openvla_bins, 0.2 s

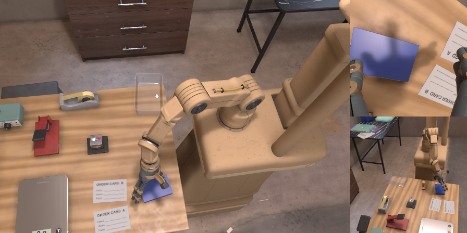R -87 250 1040, -6 76 65, -74 40 -54, 106, tips 0 -63 122, 10 62 123, -10 62 123. Camera 1863, 8 -47 -88

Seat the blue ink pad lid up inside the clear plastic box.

136 120 136 139 157 154 255 128 128 128 128 128 128 128 128 128
